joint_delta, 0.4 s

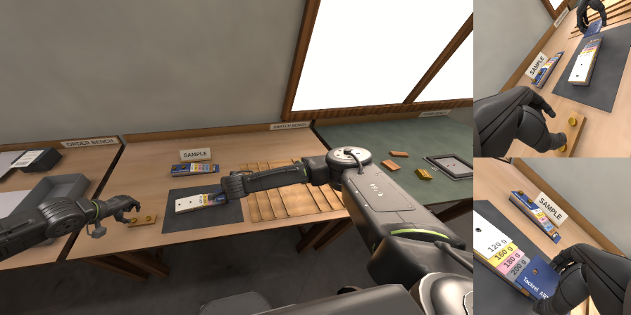R joints 74 29 -104 107 31 -68 94, 496 -31 59, -1 7 -100, 100 6 -1, 52, tips 13 6 104, 18 71 105, 4 71 105, -11 71 102, -23 67 92. L joints 94 80 -122 119 63 -29 20, 442 299 95, 0 0 -100, -86 50 0, 17, tips 13 -19 104, 13 -60 105, 5 -37 63, -8 -34 56, -18 -33 51. Torso joints 797. Base. Camera 134 -13 625, 70 -12 -71, -17 -98 0

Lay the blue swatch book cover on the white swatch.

R482293519347523447501485t500504500i500498500m500499500r500500500l500500500 L500500500500499501500500t500500500i500500500m499500500r500500500l500500500
